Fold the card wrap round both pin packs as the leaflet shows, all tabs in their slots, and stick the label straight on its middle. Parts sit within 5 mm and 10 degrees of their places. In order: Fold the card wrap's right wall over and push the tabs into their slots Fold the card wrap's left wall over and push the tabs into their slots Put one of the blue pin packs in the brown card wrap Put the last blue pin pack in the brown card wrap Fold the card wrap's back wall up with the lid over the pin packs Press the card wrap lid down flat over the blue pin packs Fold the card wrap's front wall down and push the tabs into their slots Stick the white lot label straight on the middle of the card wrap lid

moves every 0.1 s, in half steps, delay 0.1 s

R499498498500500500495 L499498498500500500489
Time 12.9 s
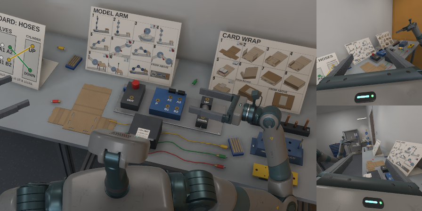C551 R543796494407508535535530588128e624860425 L388794498579510561561502421128e339859412

R489492505495500495500 L509512504495498504500
R470480521485502490491 L524534512488494509482
R455472531475502486500 L534554520483492513500
R446472536472504483500 L539564522480492516500
R444474536472504483500 L539566522480490516500
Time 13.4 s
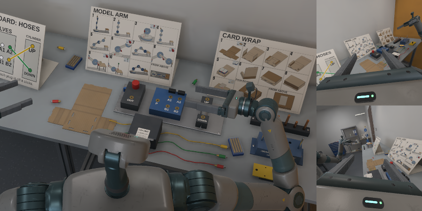C551 R537793499407518534538537585115e632845431 L392801501576519562564499423099e337858411

R443478534472506483490e555332541 L541566520480490518479
R444490532473508485500 L539564520480490516500
R445504527473510485500e510398558 L538560519480490516500
R445514526475510484500e478456585 L536558519481490515500
R442518522475508484500e450496611 L536558519481490515500
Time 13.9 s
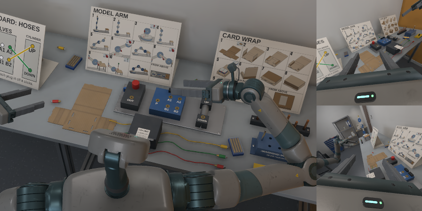C551 R526792505412535532546547575105e638821441 L400814505568537563569496428078e335854411

R430530523472510481491e432506629 L542568524478488518480
R411550524465512477500e413498644 L552588531473484522500
R395570525457518470491e395486655 L564608536466480528480
R385584525453522465500 L571620541463476531500
R381590527450526462491 L576626541461474533484e561508622
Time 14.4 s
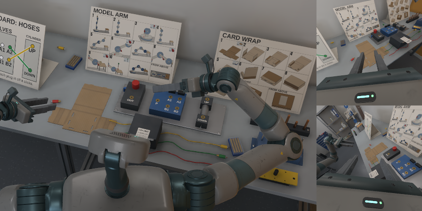C551 R508803510422556528561556557087e621820469 L411833512554559561577494437038e337851423

R378592525452528459500 L576628541462472535500
R378592525453532459491 L573626538465474532500
R380592523457534458500 L565616534471478529500
R380592523459536457490 L557602528479484522500
R379592521461536457500 L548582522487490514500
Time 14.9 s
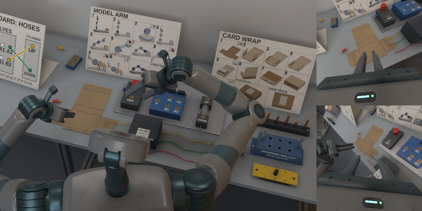C551 R484822516447583519584549524059e589814496 L424857521530580551587498451022e352855444

R381592520463538456491e317464573 L535560515
R383594520466540453500e323450559
R393600519470542452500e338434544 L511516501
R414614513472542452500e348456529
R446624507478540458500e378492515
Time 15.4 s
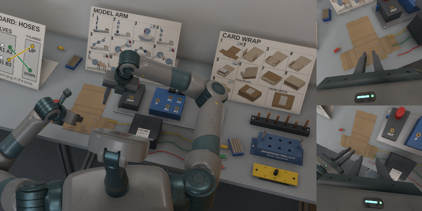C551 R462841521480598506597521490050e555804508 L429866523526583550588500453022e357859446

R482626497486528471500 L502498499
R509616489493516483500
R522596488
R522572488
R514542492
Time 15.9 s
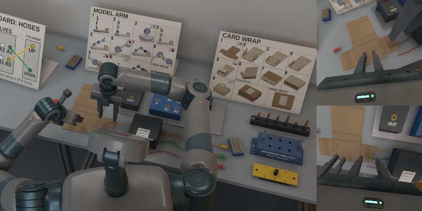C551 R461863520494600502597506477050e548811508 L429866523527583550588500453022e357859446

hold
hold
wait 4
R503498497 L503496497
R503496497
hold
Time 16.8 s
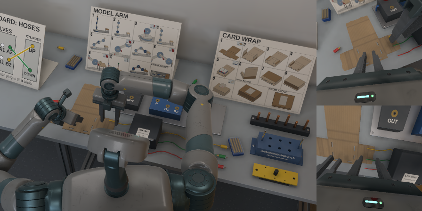C551 R462866519494600502597506477050e549813507 L429865523527583550588500453022e357859446

L503496497
hold
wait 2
R502510499 L500508500506500498500
R500524500 L500520500511500495500
R499538502 L498532501518500491500
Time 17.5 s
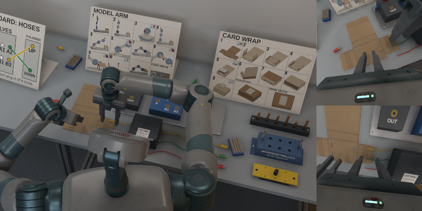C551 R462866519494600502597506477050e549814507 L429866523527582551588500453022e357860444

R499544502 L498536501522498490500
R499540502 L498534501520498490500
R499534502 L498530501516500491500
R499528502 L500530500511500495500
R496524501 L502532499
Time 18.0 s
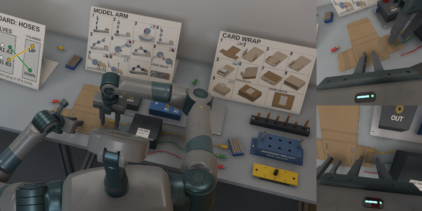C551 R462874520494600502597506477050e549818506 L428873523532573560589500454022e354867431

R488516503 L502526499
R482508503
R483504505
hold
hold
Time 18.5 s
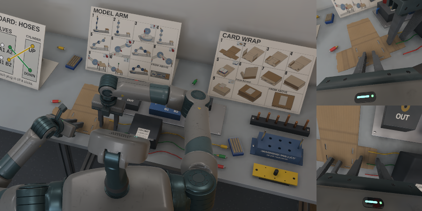C551 R460877521495600502597505477051e546819506 L428874523532571563589501454022e354868429

hold
hold
R494492500 L502526499
R494484500 L502532499
R492472500
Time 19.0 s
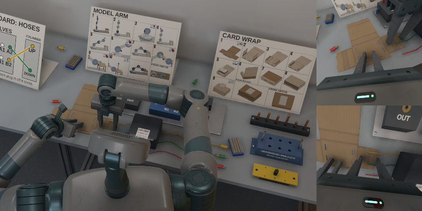C551 R460876521495600501597505477051e546818506 L428874523533570563589500454022e354868428

R490464501
R486462502
R488466501
R503480497
R521498492
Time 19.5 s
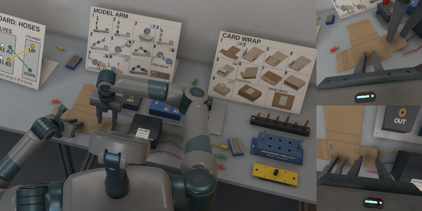C551 R459870521495600502597506477050e545815507 L429874524533569564589500454022e354869428

R528524490
R525544493 L501534496
R512546499
R498534501
R486516504
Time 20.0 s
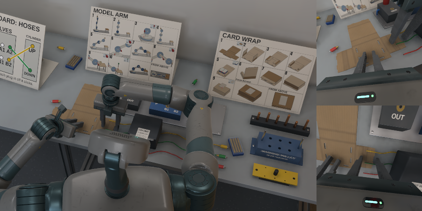C551 R462876520494600502597507477050e549819506 L428874524533569564589500454022e354869428

R481504505
R477500506
R477494506
R483482505
R486470502
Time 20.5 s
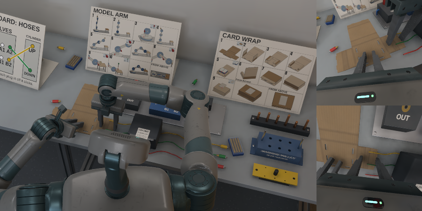C551 R460876521495600501597505477051e546819506 L429874524533569564589500454022e354869428

R482460501
R476458502
R468464505
R462474506
R458486507
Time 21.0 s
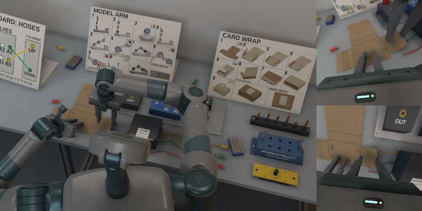C551 R457869522495600502597505477051e542814507 L429874524533569564589501454022e354869428

R462496506501500502474
R478506502497500497500
R497512497497500490463
R515512494496500486500
R525508491496500486500
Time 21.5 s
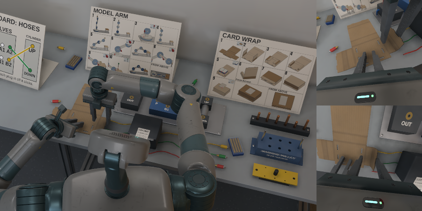C551 R454869522500600501597501477050e536813508 L429874524533569564589500454022e354869428

R523504492
hold
hold
R502498499500500500486
hold
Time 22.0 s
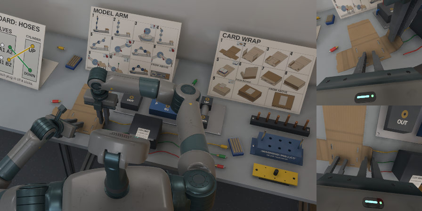C551 R456870521503600499597497477003e537813508 L428874524533569564589500454022e354869428

hold
hold
R506504500496500486500e476474502
R512508499492500471500e447454502
R514514498489500459500e417442500
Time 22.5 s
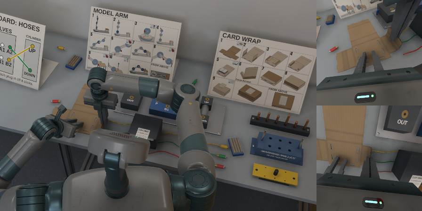C551 R457870521508600498597492477002e534810508 L428874524533569564589500454022e354869428

R516518498489500453500e401446494
R514518498489500453500e395454487
R510514499490500455500e389458481
R506510500491500459500e394462477 Le509506502
R504504501493500467500e404464476
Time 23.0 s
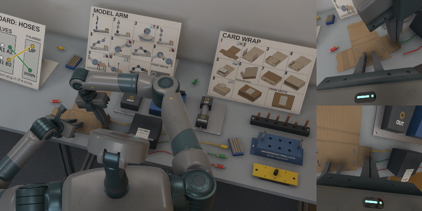C551 R458873521538592490590461479002e514800506 L428874523533569564589500454022e354868427

R502494501
R499482502e466464489 Le505506503
R491464505502498501500e482448495
R481452507504498505500e485436492
R469448508505498509500e483438490
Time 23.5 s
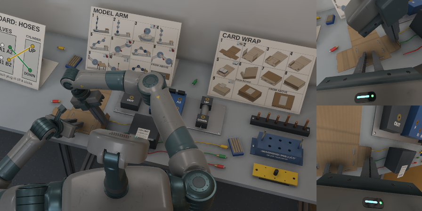C551 R457869521544589488587455479002e506792503 L428874524533569564589500454022e354869428

R463454510505500509500e478450487
R467464509504500507500
R477476506503500503516
R485480506503498503500
R491480505505498509518
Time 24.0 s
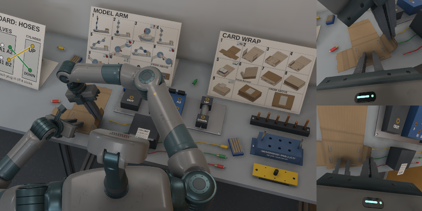C551 R451863523539592490589460478018e503785502 L428874524533569564589500454022e354869428

R494480502505500519500
R504476501508500531500
R522474496508500537500
R541480491509500541500
R556488487509500541500
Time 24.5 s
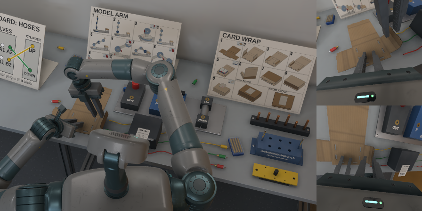C551 R453859522521598496595478477022e520780506 L428874524533569564589500454022e354869428

R566500484509500539507
R568510481505500534500
R564522483503500526508
R544532488501500520500
R519534495503500518500
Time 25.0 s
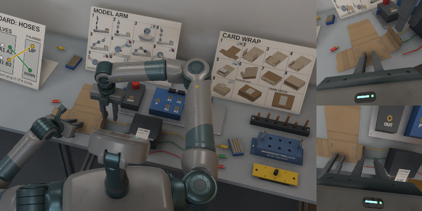C551 R465861519499600501597501477037e548781508 L428874524533569564589500454022e354869428

R486528502504500522500
R463520508506500529500
R449516512507500533500
R448516514508500535500
R452522513507500531500
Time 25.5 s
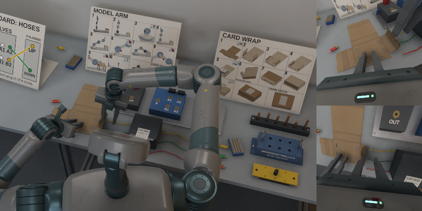C551 R459866521481598505595520477037e555788508 L428874524533569564589500454022e354869428

R457526510507500525497
R465532508505500517500
R473532507
R479532506
R483528505499500502497
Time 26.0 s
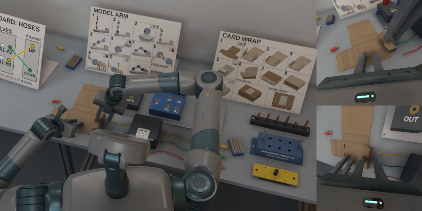C551 R452871522469595508592532478034e556795508 L428874523533569564589500454022e354869428

R485520504499500498500
R485512504498500494497
R484506502496500485500
R478500504494500477496
R478498504493500469500
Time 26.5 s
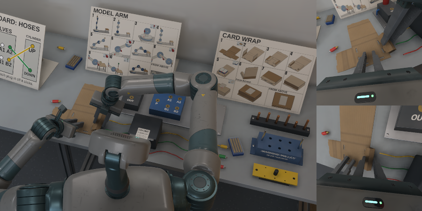C551 R450873523475597506594526477026e549795509 L429874523533569564589501454022e354869428

R478496504492500465495
R480496503493500469500
R482498503495500472500e414480495
R488502501495500481500e436486495
R494506500497500488496
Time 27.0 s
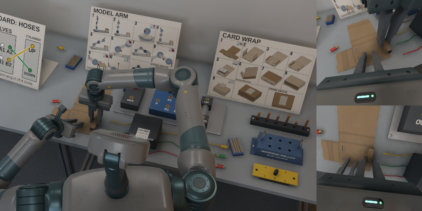C551 R446873524495600501597505477023e531791509 L429874524533569564589500454022e354869428

R501510498
R503516497501500502500
R508518498502500506500
R510518497
hold
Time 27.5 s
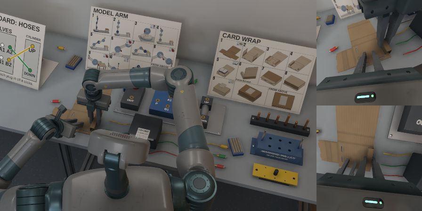C551 R446874524495600502597505477020e531791509 L428874523533569564589500454022e354869428

R504512499498500494500
R500508500497500488500
R494506502496500485500
R494504502496500486500
hold
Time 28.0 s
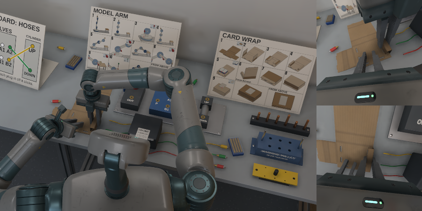C551 R446875524501600500597499476020e527791508 L428874523533569564589500454022e354869428

hold
R498502501
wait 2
R500500500501500502514 L501516498
R502494499 L499496498490500503509
R504484499 L486476502
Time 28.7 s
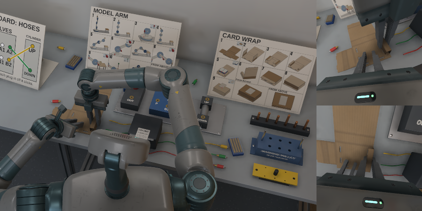C551 R446875524503600500597497476034e526791508 L428874523533570564589500454022e354868429

R504468499500500500500 L469458507495500504506
R503448497 L443452512499500502500
R501434496502498499500 L421462513497500503506
R493444496513492503500 L404484514474494505500
R482462495526486503495 L398496514449488510506
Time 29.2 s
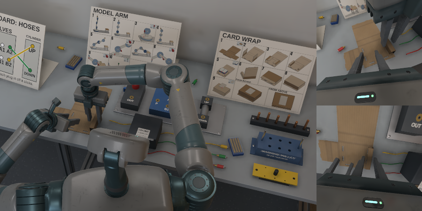C551 R446867524502600500597498477034e527785508 L419868525532573561589500454044e347860431

R468476496541478505500 L396500514428482516500
R459482495554470506500 L404502514418480520500e514398627
R450482493564466505500 L434502522421480524500e531390637
R445486490571462501493 L465502532428480524500e546386637
R452500490574464498500 L493502535442484522500e555398624
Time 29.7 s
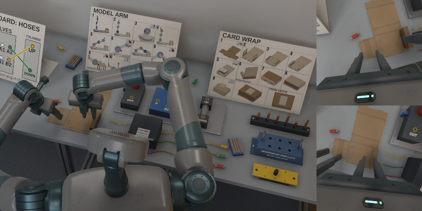C551 R439862524497595532600505494022e522776505 L401870530518596523594490467050e350841453

R461518492574466496500 L505502532456486520500e552414600
R476532494559474496500 L508500521473490514500
R486536494541482497500
R495534495522490498500
R498530494
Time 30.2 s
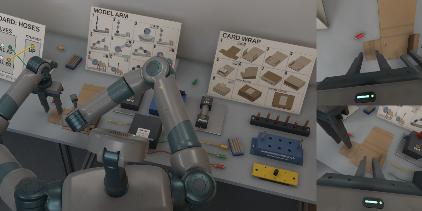C551 R432867523490575566599500515022e509777502 L401870535507600498597493477050e356830466

hold
hold
hold
hold
hold
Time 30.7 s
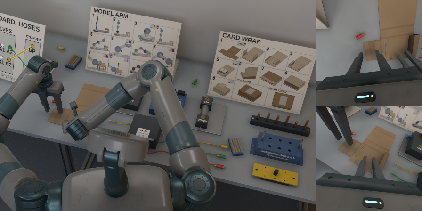C551 R432870522489573568599500516022e508779502 L401870535507600498597493477050e356830466

R502506499504500501500 L501508498e501498502
R502512499507500502500 L503520497e495498497
R503516497511500503500 L504526499e495496497
R503518497 L504526499e493492498
R503524497507500502500 L506524498500502500500e496494499
R501528498504500501500 L509520495e496494499
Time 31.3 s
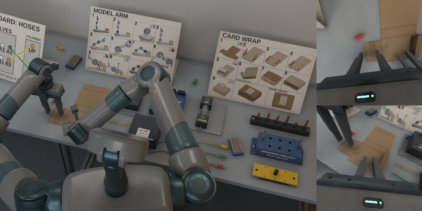C551 R432873522488569571599500516022e506782502 L401874535507600498597493477050e355829465

R501524498 L517514493e499492502
L521506494e501492504
L519504495e502490506
Le504496505
hold
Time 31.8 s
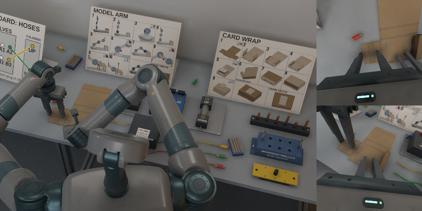C551 R431874522488567574599500516022e505783502 L403876534506600499597494476051e354827466

hold
R506524498 L511492495
R506528498 L509484495e497484503
L512472497e495474505
L514466496e494464508
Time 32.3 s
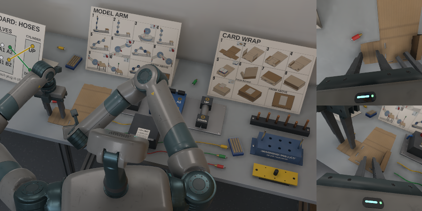C551 R431874522488566574599500516022e505784502 L403875534505600499597495476051e354825466

L517464495e496466509
L515468496e496468507
L498480501e490470501
L477498506e486478494
L469526508
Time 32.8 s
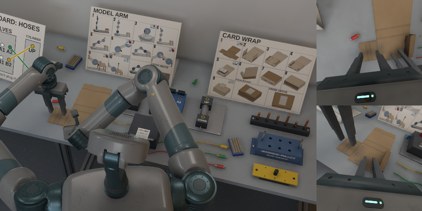C551 R432874522488566574599500516022e505784502 L405870534506600499597494476050e352818467

L474546505
L490546503
L502532499
L514514498
L522502496
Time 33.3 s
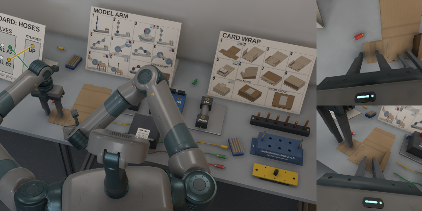C551 R432874522488566575599500516022e504784502 L401876535507600498597493476050e351820465

L524498496
L524492496
L518482497
L517470495
L523462494
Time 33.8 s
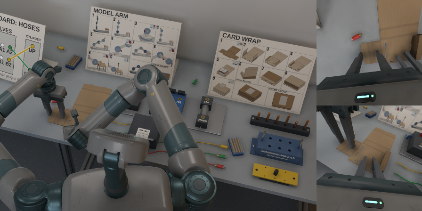C551 R431874523488566575599500516022e504784502 L403875534506600499597494476051e352820466

L527460493499500498500
L535466490
L539474489
L541486489
R505530496 L539500489498500499474
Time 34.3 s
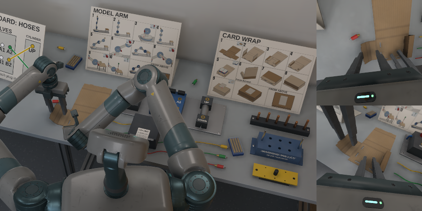C551 R432874522488566575599500516022e504784502 L407868533505600500597495477051e354817468

L523510494499500504500
L502512499501500510481
L483510505504500514500
L475506507504500514500
L479502506
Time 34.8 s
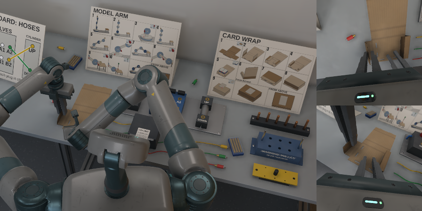C551 R432874522488565575599500516022e504784502 L409869533500600500597500477014e355817469

hold
L494498502
L498498501501500502486
hold
hold
